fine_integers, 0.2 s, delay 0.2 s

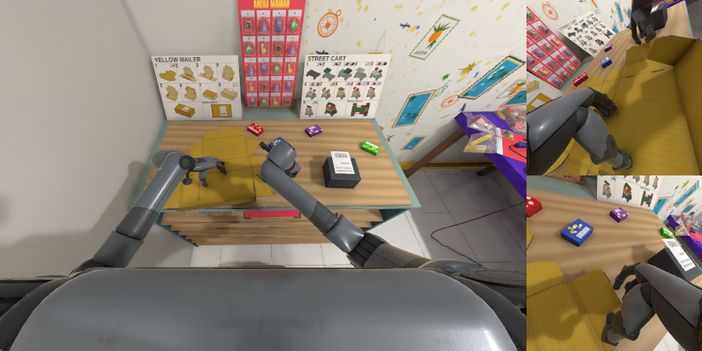R 509 -79 44, -8 26 -96, 58 -77 -26, 27, tips 17 17 107, 27 77 109, 6 44 75, -13 40 67. L 512 209 27, -7 -10 -99, -71 70 -2, 79, tips 16 3 123, 28 -93 125, 6 -91 123, -17 -93 121. Base. Head 0 58. Camera 115 -3 676, 53 0 -85, 0 -100 0
50931,-7915,4433,-27192,-8905,-42,2694,1701,1722,10735,2676,7737,10932,560,4394,7540,-1311,4034,6666,51151,20870,2719,11734,-28030,976,7857,1568,299,12293,2781,-9321,12486,560,-9094,12317,-1675,-9329,12084,0,0,0,13,10125

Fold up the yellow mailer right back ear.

50649,-4310,6945,-26172,-8686,520,2220,1712,1803,10747,2590,6772,10655,560,4378,7580,-1315,4038,6714,50846,20844,1529,11600,-27756,775,7644,1679,-9,12348,2774,-9344,12483,560,-9367,12435,-1680,-9489,12109,0,0,0,15,10124
